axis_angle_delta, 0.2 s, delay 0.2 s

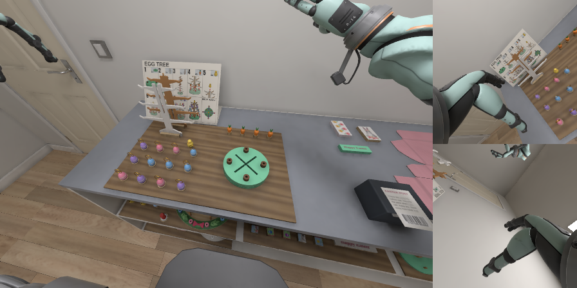R 599 -105 480, 94 33 2, -29 82 50, 81, tips 13 -10 103, 20 89 104, 6 90 105. L 380 435 421, 0 0 -100, -100 0 0, 81, tips 13 10 103, 18 -89 104, 3 -90 105. Base. Head 10 41. Camera 140 15 520, 66 13 -74, 16 -99 -2

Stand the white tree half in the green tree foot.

right position: -1.9 -7.0 -15.2; rotation: 0.12 0.99 -0.07 52.9; thumb: 0.0 0.0 0.0; middle: -0.1 0.0 0.0
left position: 0.0 0.0 0.0; rotation: 0.89 -0.34 0.31 0.1
base: 0.0 0.0 0.0
